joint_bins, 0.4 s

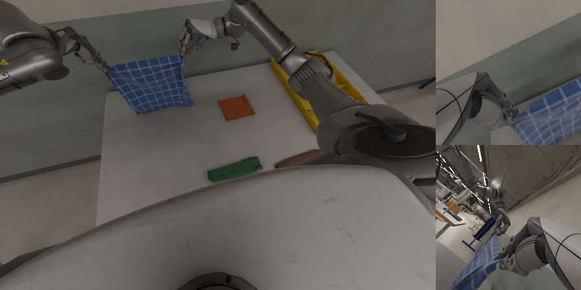R joints 53 40 -29 79 127 -60 -68, 715 -71 1103, 12 70 -71, -3 71 70, 0, tips 17 41 136, 27 55 136, 8 52 136, -11 47 60. L joints 65 67 -64 114 51 -60 75, 713 226 1105, 9 -20 -97, -100 -1 -9, 0, tips 17 -42 136, 27 -52 135, 8 -52 136, -11 -47 60. Torso joints 786. Base. Camera 116 -19 1463, 41 -14 -90, -31 -95 0

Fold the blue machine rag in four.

118 129 128 138 130 121 108 0 128 128 128 128 128 128 128 128 128 128 128 128 114 133 128 143 110 131 139 0 128 128 128 128 128 128 128 128 128 128 128 128 128 128 128 128
